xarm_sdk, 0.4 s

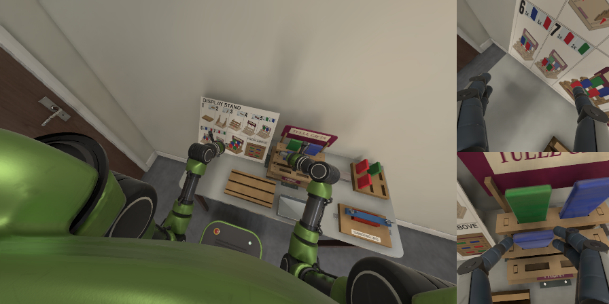R 552 -169 156, 68 -3 -73, -3 -100 1, 63, tips 0 -40 145, 12 41 147, -12 39 147. L 500 229 111, 47 33 -82, 57 -82 0, 126, tips 0 75 145, 12 -74 147, -12 -74 147. Base. Camera 97 20 808, 49 15 -86, 30 -95 0
right.set_servo_cartesian([551.6, -168.7, 156.3, 179.3, -43.3, -1.5])
right.set_gripper_position(425)
right.move_thumb(0.0, -40.2, 145.1)
right.move_index(11.5, 40.7, 147.0)
right.move_middle(-11.5, 39.2, 146.6)
left.set_servo_cartesian([500.4, 228.7, 111.4, -180.0, -34.7, 34.8])
left.set_gripper_position(850)
left.move_thumb(0.0, 75.2, 145.4)
left.move_index(11.5, -74.1, 146.5)
left.move_middle(-11.5, -74.1, 146.5)
base.move(0.0, 0.0, 0.0)

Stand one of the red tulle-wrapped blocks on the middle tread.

right.set_servo_cartesian([541.1, -180.7, 191.2, 179.3, -43.2, -4.5])
right.set_gripper_position(430)
right.move_thumb(0.0, -40.6, 145.1)
right.move_index(11.5, 40.5, 147.1)
right.move_middle(-11.5, 39.3, 146.6)
left.set_servo_cartesian([500.4, 228.6, 111.4, -179.9, -34.8, 34.7])
base.move(-0.1, 0.2, 0.0)
